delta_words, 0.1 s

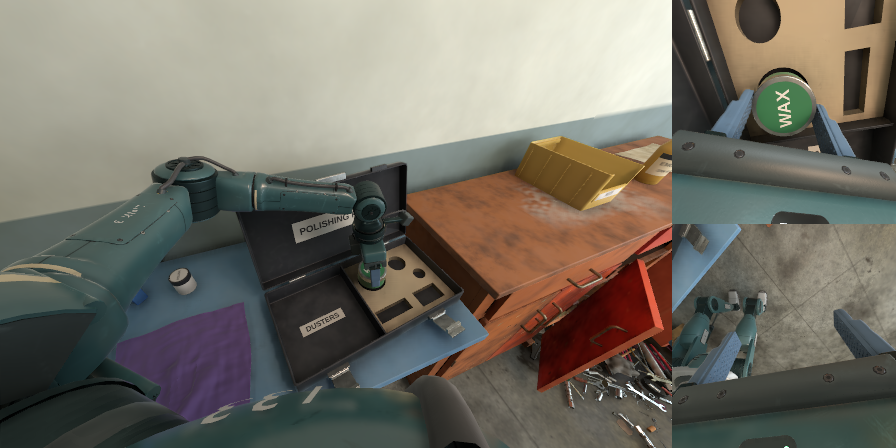R 405 243 91, 0 100 0, 100 0 -9, 110. L 89 475 374, 14 99 1, 9 0 -100, 68. Base. Head 20 41. Camera 536, 0 66 75, 100 0 0

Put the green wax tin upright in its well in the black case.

R right 0 L down 12 away 1 tipaway 0 close 6 B500500500 E499500
